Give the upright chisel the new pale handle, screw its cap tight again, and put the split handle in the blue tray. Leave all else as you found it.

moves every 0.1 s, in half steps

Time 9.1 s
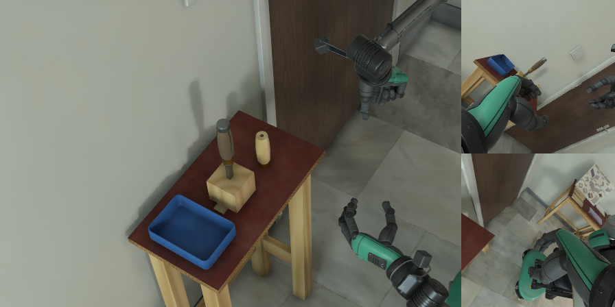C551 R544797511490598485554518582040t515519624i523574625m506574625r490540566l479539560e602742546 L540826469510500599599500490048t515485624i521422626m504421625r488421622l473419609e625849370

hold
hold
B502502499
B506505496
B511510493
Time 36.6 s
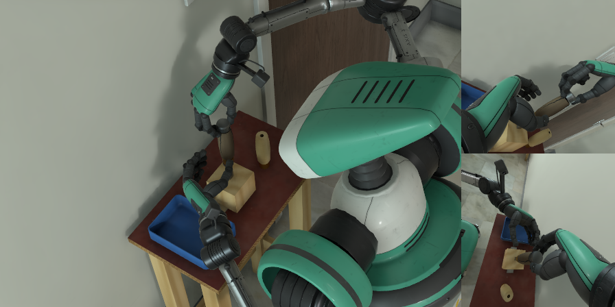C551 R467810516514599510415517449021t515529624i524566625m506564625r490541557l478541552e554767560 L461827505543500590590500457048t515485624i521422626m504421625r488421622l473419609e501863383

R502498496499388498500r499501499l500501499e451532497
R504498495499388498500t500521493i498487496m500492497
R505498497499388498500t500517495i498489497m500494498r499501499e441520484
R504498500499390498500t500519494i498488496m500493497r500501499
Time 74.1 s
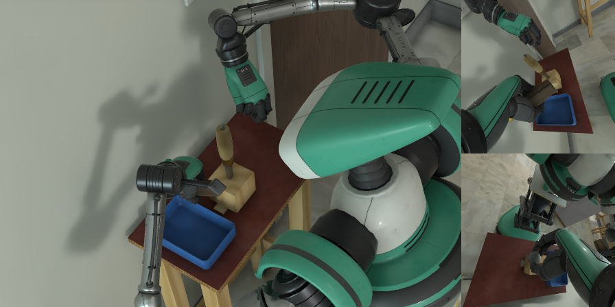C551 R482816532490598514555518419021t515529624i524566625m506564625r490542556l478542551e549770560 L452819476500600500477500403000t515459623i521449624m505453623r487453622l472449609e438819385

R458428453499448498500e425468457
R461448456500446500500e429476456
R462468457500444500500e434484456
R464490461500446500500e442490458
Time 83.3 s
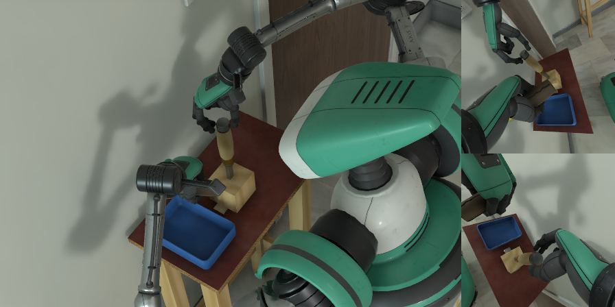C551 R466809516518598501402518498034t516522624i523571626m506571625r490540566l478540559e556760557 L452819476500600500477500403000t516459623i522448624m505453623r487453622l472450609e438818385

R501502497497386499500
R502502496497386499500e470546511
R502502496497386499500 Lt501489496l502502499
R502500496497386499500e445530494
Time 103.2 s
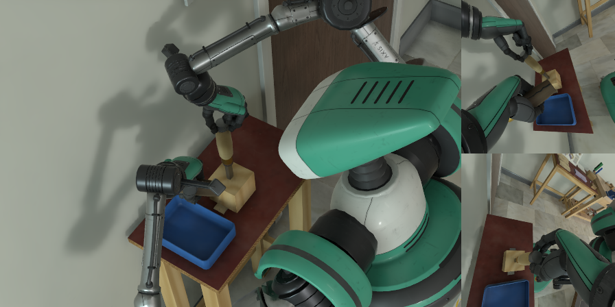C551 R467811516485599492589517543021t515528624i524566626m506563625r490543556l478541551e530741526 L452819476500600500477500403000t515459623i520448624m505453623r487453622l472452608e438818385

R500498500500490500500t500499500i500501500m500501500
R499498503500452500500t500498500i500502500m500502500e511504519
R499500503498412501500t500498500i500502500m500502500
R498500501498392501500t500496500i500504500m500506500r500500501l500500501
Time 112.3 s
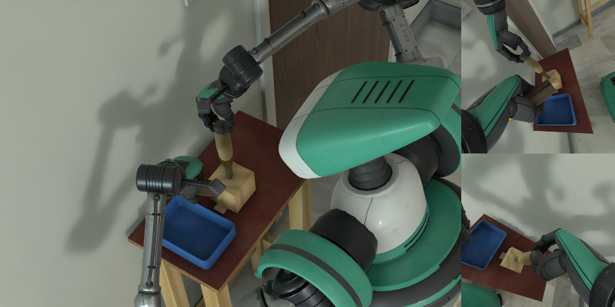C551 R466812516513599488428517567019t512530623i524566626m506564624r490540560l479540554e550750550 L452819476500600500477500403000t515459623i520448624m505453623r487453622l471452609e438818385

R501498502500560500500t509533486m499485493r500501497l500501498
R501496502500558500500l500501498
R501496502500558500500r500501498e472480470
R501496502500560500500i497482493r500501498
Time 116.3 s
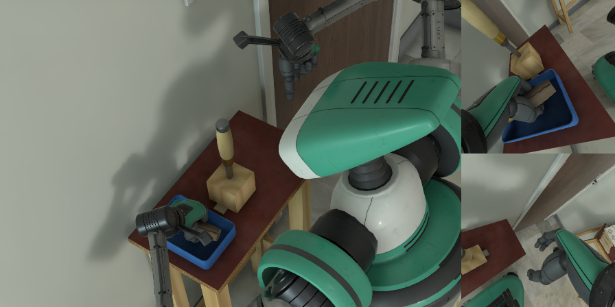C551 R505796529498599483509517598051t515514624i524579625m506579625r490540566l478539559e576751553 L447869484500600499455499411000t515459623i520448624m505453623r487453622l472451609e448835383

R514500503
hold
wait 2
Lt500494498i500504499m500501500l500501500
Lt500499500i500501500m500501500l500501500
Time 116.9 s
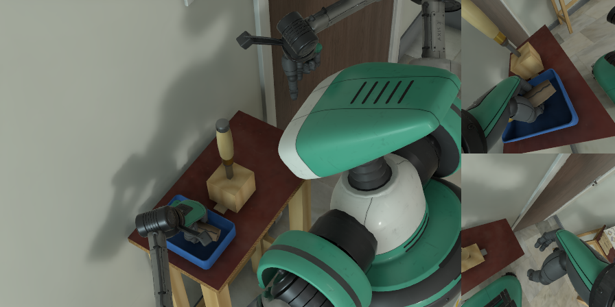C551 R506796529499599483509517598051t515514624i524579625m506579625r490540566l478539559e577753554 L447869484500600499455499411000t515459623i520448624m505453623r487453622l472451609e448835383

Lt500501500i500499500m500499500r500499500l500499500
Lt500501500i500499500m500498500r500498500l499498500
Lt499501500i500498500m500497500r500497500l500497500
Lt499502500i500497500m500496500r500496500l500497500
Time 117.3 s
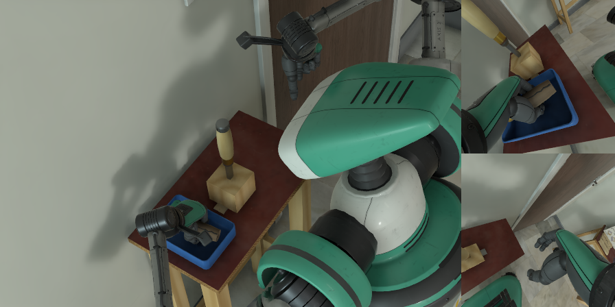C551 R506796529499599483509517598051t515514624i524579625m506579625r490540566l478539559e577753554 L447869484500600499455499411000t516461623i521446625m505451623r488451622l471450609e448835383

Lt499510500i500490500m500487501r500488500l501489500
Lt500519501i500482500m500483501r500483500l501483500
Lt500525500i500477499m500480501r500481500l501479500
Lt500521500i500480499m499485501l500486500
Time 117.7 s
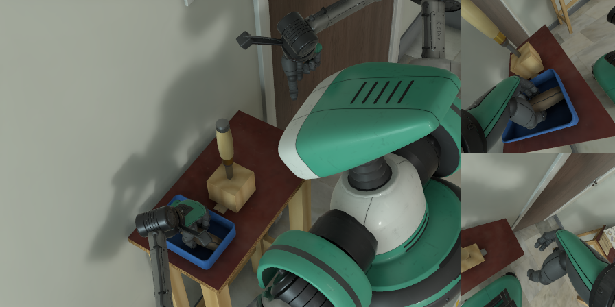C551 R506796529499599483509517598051t515514624i524579625m506579625r490540566l478539559e577753554 L447869484500600499455499411032t515478624i521429625m505434624r487434622l472433609e448835383

Lt500508500i500494500r500491500l501490500
Lt500497501i500503502
Lt500492500i500506501
Lt500494500
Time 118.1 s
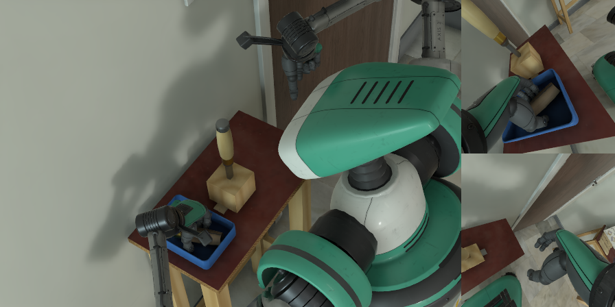C551 R506796529499599483509517598051t515514624i524579625m506579625r490540566l478539559e577753554 L447869484500600499455499411044t515484624i521424625m504426625r487426622l473424609e448835383

Lt500497500
hold
L500498500
L500492500
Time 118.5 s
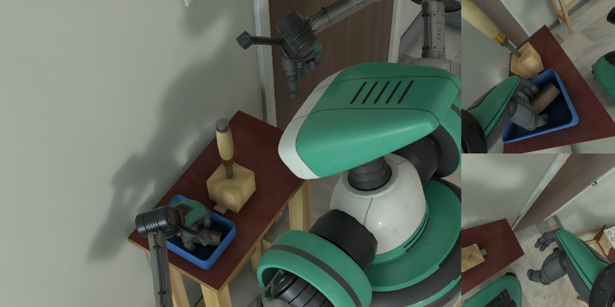C551 R506796529499599483509517598051t515514624i524579625m506579625r490540566l478539559e577753554 L447869484500600499455499411040t515481624i521425625m504426625r487425622l473424609e448835383

L500480500
L502466499
L502450499
L501436497
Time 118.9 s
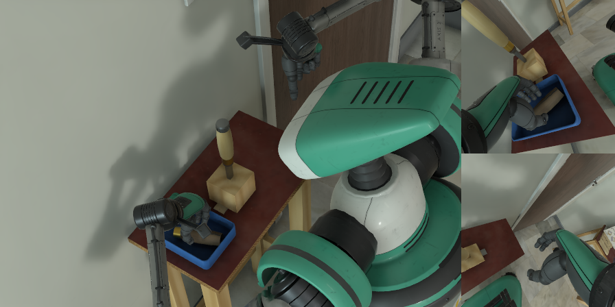C551 R506796529499599483509517598051t515514624i524579625m506579625r490540566l478539559e577753554 L447861484500600499455499411040t515481624i521425625m504426625r487425622l473424609e446833384

L504430488
L512428474
L519430458
L527434444
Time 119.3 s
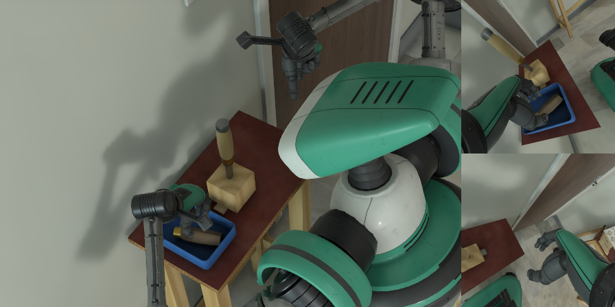C551 R506796529499599483509517598051t515514624i524579625m506579625r490540566l478539559e577753554 L449847478499600500455499410040t515481624i521425625m504426625r487425622l473424609e444828381

L530438437
L530442437
L525450445e508456448
L518464461
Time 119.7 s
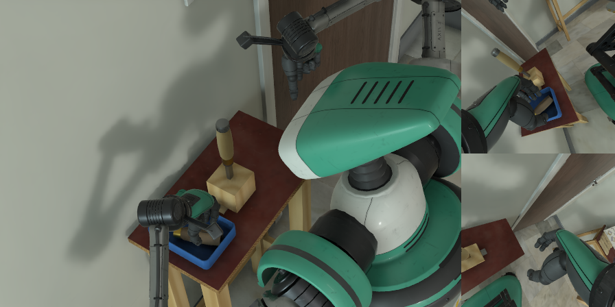C551 R506796529499599483509517598051t515514624i524579625m506579625r490540566l478539559e577753554 L456833464499600500456499410040t515481624i521425625m504426625r487425622l473424609e446820369

L510478478
L504492491
hold
hold
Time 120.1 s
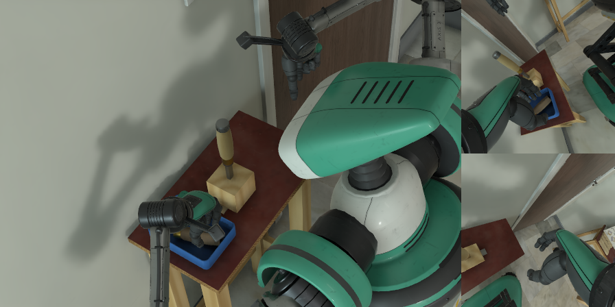C551 R506796529499599483509517598051t515514624i524579625m506579625r490540566l478539559e577753554 L457832462500600499455499411040t515481624i521425625m504426625r487425622l473424609e446817366

hold
hold
hold
hold
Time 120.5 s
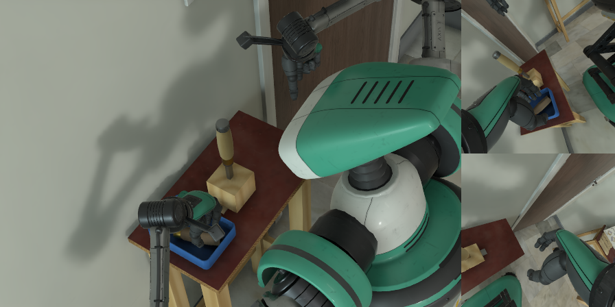C551 R506796529499599483509517598051t515514624i524579625m506579625r490540566l478539559e577753554 L457832462500600499455499411040t515481624i521425625m504426625r487425622l473424609e446817366

hold
hold
hold
hold
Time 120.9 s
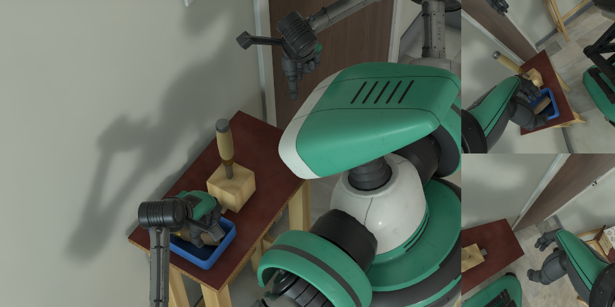C551 R506796529499599483509517598051t515514624i524579625m506579625r490540566l478539559e577753554 L457832462500600499455499411040t515481624i521425625m504426625r487425622l473424609e446817366

done
